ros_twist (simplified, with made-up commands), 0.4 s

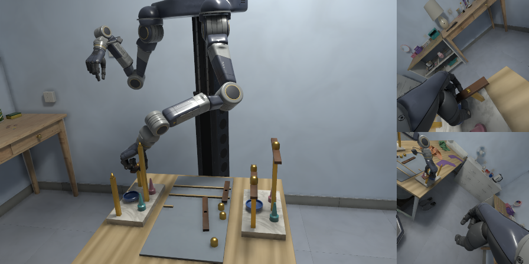R 332 -328 400, -1 -1 -100, 86 50 -1, 15, tips 15 26 124, 15 68 125, 6 43 74, -10 41 66, -21 39 59. L 505 140 101, -1 -3 -100, -50 87 -2, 12, tips 17 -28 107, 17 -65 108, 6 -45 64, -10 -42 58, -22 -41 52. Base. Camera 1044 996 605, -68 -65 -34, -67 74 -5

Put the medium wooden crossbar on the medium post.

right_twist: {linear: {x: 0.000, y: 0.000, z: 0.000}, angular: {x: 0.00, y: 0.00, z: 0.00}}
right_gripper: {position: 0.015}
right_thumb: {thumb_x: 0.000, thumb_y: 0.000, thumb_z: 0.000}
right_index: {index_x: 0.000, index_y: 0.000, index_z: 0.000}
right_middle: {middle_x: 0.000, middle_y: 0.000, middle_z: 0.000}
right_ring: {ring_x: 0.000, ring_y: 0.000, ring_z: 0.000}
right_little: {little_x: 0.000, little_y: 0.000, little_z: 0.000}
left_twist: {linear: {x: 0.000, y: -0.002, z: 0.016}, angular: {x: 0.00, y: 0.00, z: 0.00}}
left_gripper: {position: 0.019}
left_thumb: {thumb_x: 0.000, thumb_y: 0.006, thumb_z: -0.003}
left_index: {index_x: 0.000, index_y: -0.010, index_z: -0.003}
left_middle: {middle_x: 0.000, middle_y: 0.003, middle_z: 0.019}
left_ring: {ring_x: 0.003, ring_y: 0.008, ring_z: 0.011}
left_little: {little_x: 0.000, little_y: 0.003, little_z: 0.010}
cmd_vel: {linear: {x: 0.000, y: 0.000}, angular: {z: 0.000}}
